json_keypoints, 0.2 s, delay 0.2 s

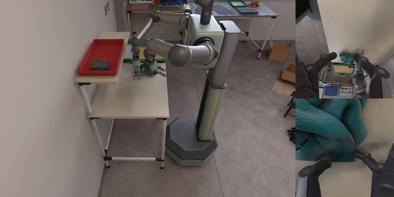R 546 -252 18, 3 -4 -100, -9 99 -4, 39, tips 0 -29 145, 23 99 132, 0 28 146, -23 102 129. L 401 120 264, -1 -42 -91, 100 0 -1, 34, tips 0 26 145, 23 -103 129, 0 -25 146, -23 -95 135. Base. Camera 366 1243 1039, 4 -74 -67, -100 -3 -2
{"right": {"points": [542.1, -246.7, 138.2, 548.2, -280.8, 19.7, 542.9, -222.5, 17.1], "thumb": [0.0, -28.7, 144.7], "index": [23.0, 99.4, 132.1], "middle": [0.0, 27.6, 146.0], "ring": [-23.0, 102.4, 129.2]}, "left": {"points": [401.4, 170.2, 372.6, 427.3, 119.8, 263.5, 373.8, 120.0, 263.8], "thumb": [0.0, 26.4, 144.6], "index": [23.0, -102.5, 129.3], "middle": [0.0, -24.9, 146.3], "ring": [-23.0, -95.3, 135.4]}, "base": [0.0, 0.0, 0.000]}

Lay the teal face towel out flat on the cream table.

{"right": {"points": [542.3, -252.0, 136.4, 547.8, -280.7, 17.6, 543.5, -233.1, 15.5], "thumb": [0.0, -22.5, 144.7], "index": [23.0, 102.9, 128.9], "middle": [0.0, 22.2, 146.5], "ring": [-23.0, 102.9, 128.7]}, "left": {"points": [401.7, 169.8, 372.6, 428.1, 119.6, 263.5, 373.7, 119.7, 263.8], "thumb": [0.0, 27.4, 144.9], "index": [23.0, -101.8, 129.9], "middle": [0.0, -25.2, 146.2], "ring": [-23.0, -99.4, 131.7]}, "base": [0.2, 0.2, 0.000]}
